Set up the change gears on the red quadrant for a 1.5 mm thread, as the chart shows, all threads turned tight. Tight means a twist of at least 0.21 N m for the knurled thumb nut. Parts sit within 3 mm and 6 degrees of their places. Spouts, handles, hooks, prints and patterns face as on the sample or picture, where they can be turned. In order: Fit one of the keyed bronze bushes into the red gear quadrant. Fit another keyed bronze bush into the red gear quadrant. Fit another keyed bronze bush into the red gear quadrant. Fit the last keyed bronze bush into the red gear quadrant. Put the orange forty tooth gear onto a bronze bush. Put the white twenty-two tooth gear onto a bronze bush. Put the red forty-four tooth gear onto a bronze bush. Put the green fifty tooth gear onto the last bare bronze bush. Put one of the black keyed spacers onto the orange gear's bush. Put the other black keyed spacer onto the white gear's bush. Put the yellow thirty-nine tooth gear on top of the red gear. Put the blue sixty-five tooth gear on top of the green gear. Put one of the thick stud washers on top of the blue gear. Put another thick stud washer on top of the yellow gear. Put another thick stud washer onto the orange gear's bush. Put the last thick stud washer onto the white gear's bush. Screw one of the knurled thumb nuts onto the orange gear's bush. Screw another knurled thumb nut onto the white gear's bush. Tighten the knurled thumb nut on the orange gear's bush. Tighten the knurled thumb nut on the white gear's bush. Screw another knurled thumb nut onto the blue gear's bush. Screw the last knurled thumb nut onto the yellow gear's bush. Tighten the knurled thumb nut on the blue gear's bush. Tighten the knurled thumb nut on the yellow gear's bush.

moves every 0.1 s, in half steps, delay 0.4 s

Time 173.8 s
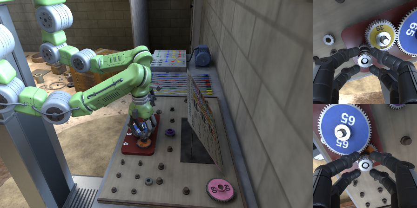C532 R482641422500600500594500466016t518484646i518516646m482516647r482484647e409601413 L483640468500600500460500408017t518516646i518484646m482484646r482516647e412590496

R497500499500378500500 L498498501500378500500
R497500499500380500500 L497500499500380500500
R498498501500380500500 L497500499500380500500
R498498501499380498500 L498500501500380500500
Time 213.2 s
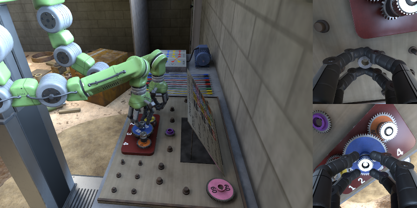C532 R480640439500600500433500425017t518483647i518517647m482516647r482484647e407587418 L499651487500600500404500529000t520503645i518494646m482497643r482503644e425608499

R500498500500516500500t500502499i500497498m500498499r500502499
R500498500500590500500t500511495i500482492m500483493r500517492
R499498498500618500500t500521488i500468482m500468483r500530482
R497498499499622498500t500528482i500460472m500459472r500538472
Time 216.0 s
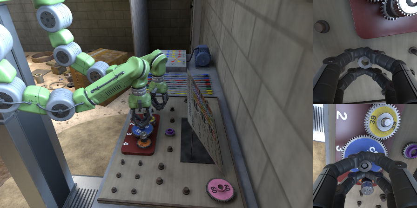C532 R480641439500600500600500497000t519496645i518506645m482506645r482495646e410602418 L499651486500600500404500529000t520503645i518494646m482497643r482503644e425607499

Ri500502500m500502500r500498500
R498500496m500499500r500502500
R497500495i500499500m500499500
hold
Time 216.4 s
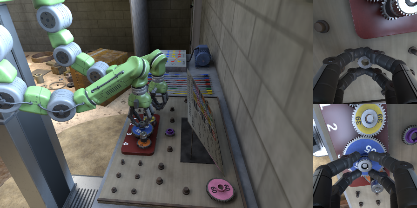C532 R480641439500600500597500474014t518484646i518515646m482515646r482484647e410603419 L499651487500600500404500529000t520503645i518494646m482497643r482503644e425607499

hold
hold
R497498499500452500500
R498498496500402500500
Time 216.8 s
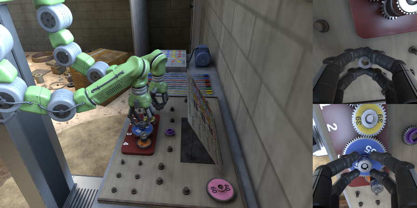C532 R480641439500600500597500475017t519483647i518517647m482516647r482483647e410603418 L499651487500600500404500529000t520503645i518494646m482497643r482503644e425607499

R496500497500380500500
R497500499500378500500e494476497 Le502502499
R497498499500380500500
R497498499500380500500
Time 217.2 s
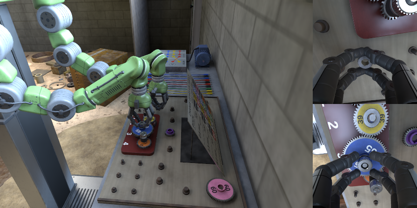C532 R480641439500600500599500488016t519483647i518516647m482516647r482484647e410603418 L499651487500600500404500529000t520503645i518494646m482497643r482503644e425607499

R498500501500380500500
R498500501500380500500
R497498499502380499500
R497498499500380500500
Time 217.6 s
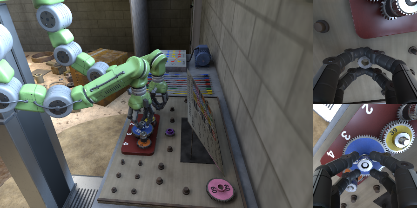C532 R480641438500600500572500569016t519483647i518516647m482516647r482484647e408598418 L499651487500600500404500529000t520503645i518494646m482497643r482503644e425607499

R497498499500380500500
R497498499500380500500
R497498499500378500500
R497498499499380498500
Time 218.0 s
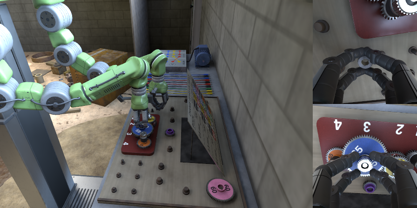C532 R480641438500600500491500600016t519483647i518516647m482516647r482484647e407594418 L499651487500600500404500529000t520503645i518494646m482497643r482503644e425607499

R498498501501380497500
R497498499500380500500
R497498499500380500500e503492501
R499498498500380500500e503502501
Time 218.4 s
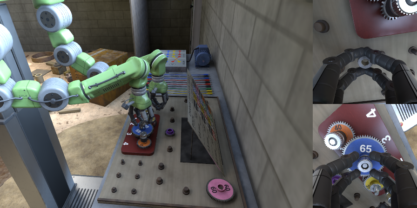C532 R480641438499600500417500555016t519483647i518516647m482516647r482484647e407590417 L499651487500600500404500529000t520503645i518494646m482497643r482503644e425608499

R499500498500380500500
R498498501500378500500t500503500i500497500m500497500r500504500e503500501
R497498499500378500500t500506500i500495500m500495500r500506500
R497498499500380500500i500495500m500495500e502500499
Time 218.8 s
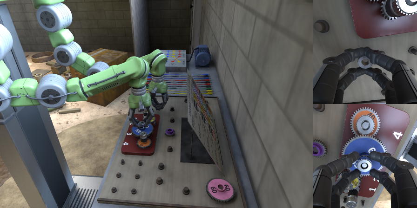C532 R480641438500600500405500470016t519483647i518516647m482516647r482484647e406587417 L499651487500600500404500529000t520503645i518494646m482497643r482503644e425608499

R497498499500380500500t500506500i500494500m500494500r500506500 Le504494498
R497500499502396499500t500506500i500494500m500494500r500506500
R497500499502478499500t500501500i500494500m500494500r500506500
R497500499500568500500t500501499i500498499m500498499r500504498
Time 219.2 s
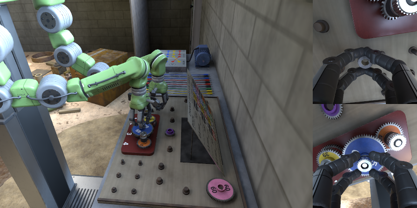C532 R480641438500600500464500407011t519486647i518514647m482514647r482486647e406587417 L499651487500600500404500529000t520503645i518494646m482497643r482503644e425608499

R497500499500612500500t500513494i500483491m500483491r500519490
R497500499500620500500t500524488i500470481m500469481r500532480
R497498499500620500500t499529482i500462472m500461472r500539471
R499496498500620500500r500538473
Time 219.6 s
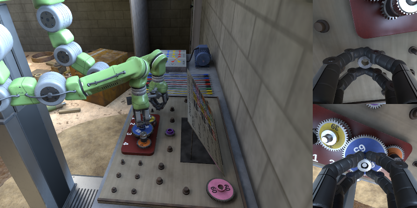C532 R480641438500600500522500402001t519492647i518508647m482509647r482491648e406585417 L499651487500600500404500529000t520503645i518494646m482497643r482503644e425608499

R500496500500620500500t499523485i500464474m500464474r500537473
R500496500499622498500
R499496498499622498500
R499496498500620500500
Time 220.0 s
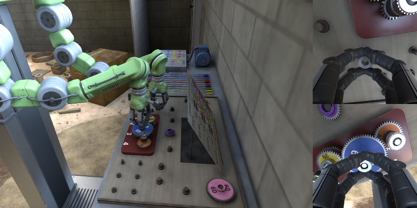C532 R480641438500600500450500413000t520498645i518504645m482505645r482495646e406590417 L499651487500600500404500529000t520503645i518494646m482497643r482503644e425608499

R499496498500620500500
R499496498500622500500i500463473
R499496498500622500500
R498496496500620500500
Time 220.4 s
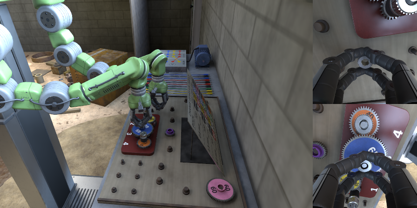C532 R480641439500600500400500496000t520499644i518505646m482505645r482495646e407595418 L499651487500600500404500529000t520503645i518494646m482497643r482503644e425608499

R498496496500620500500i500462472
R496496497502620499500e507510501
R496498497502620499500e504502500
R496498497500620500500t498521486i500461471r500537473e504498500
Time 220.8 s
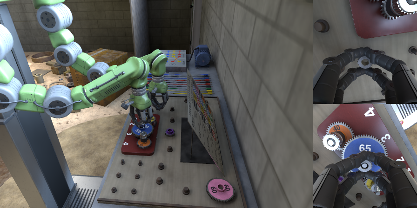C532 R480641439500600500434500575000t520500644i518506646m482503645r482496645e408599418 L499651487500600500404500529000t520503645i518494646m482497643r482503644e425608499

R497498499500622500500e505498502
R497498499500622500500
R497498499500622500500
R497498499500620500500r500536473
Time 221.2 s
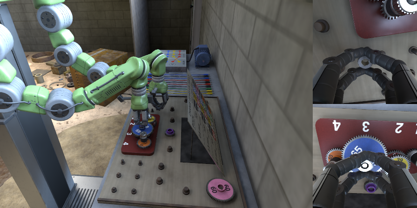C532 R480641439500600500516500599000t520500643i518507647m482504645r482495646e409602418 L499651487500600500404500529000t520503645i518494646m482497643r482503644e425608499

R497498499500620500500t498513492i500469480m500474483r500527482
R497498499500612500500t499497500i500490493m500494496r500507495
R497498499499572498500t499486503i500506499m500510501r500490501
R497498499500526500500t499485503i500510500m500512502r500488501
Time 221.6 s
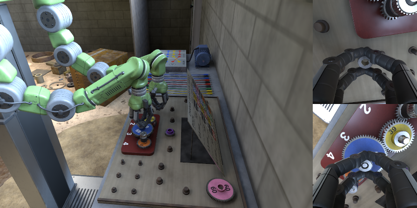C532 R480641438500600500588500548000t520500644i518508648m482504645r482495646e410603418 L499651487500600500404500529000t520503645i518494646m482497643r482503644e425608499

R496496500500504500500t499486503i500512501m500513502r500487502
Rt498491501i500509500r500489501
Rt499498500i500502500m500503500r500496500
Rr500501500
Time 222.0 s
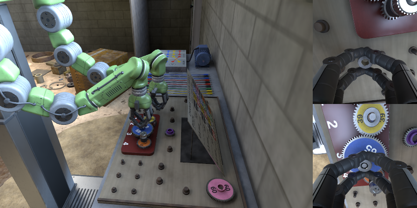C532 R480641438500600500597500476000t520497644i518506645m482505645r482495645e411607419 L499651487500600500404500529000t520503645i518494646m482497643r482503644e425608499

Rt500502500m500499500
Ri500499500
R498498501i500499500
hold
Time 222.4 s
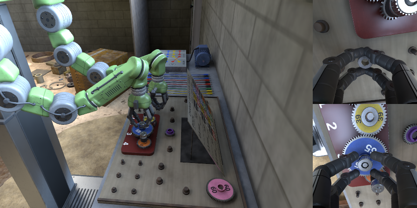C532 R480641438500600500597500474020t518482647i518518646m482517647r482482647e411607419 L499651487500600500404500529000t520503645i518494646m482497643r482503644e425608499

hold
hold
R499498498500450500500
R499498498500402500500
R497498499500384500500
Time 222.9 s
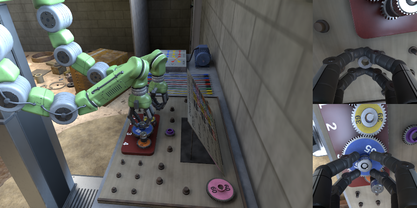C532 R480641439500600500597500474016t518484647i518516646m482516647r482484647e411606419 L499651487500600500404500529000t520503645i518494646m482497643r482503644e425608499

R496498500500382500500
R497498499500380500500
R498498501500382500500
R498498501500382500500
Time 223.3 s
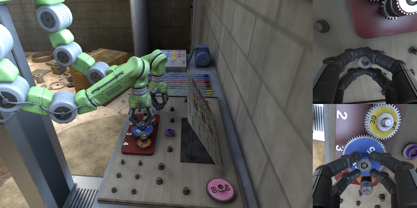C532 R480641439500600500598500520016t518484647i518516646m482516647r482484647e411605419 L499651487500600500404500529000t520503645i518494646m482497643r482503644e425608499

R497498499502382499500
R497500499500382500500
R499498498500380500500
R497498499500380500500
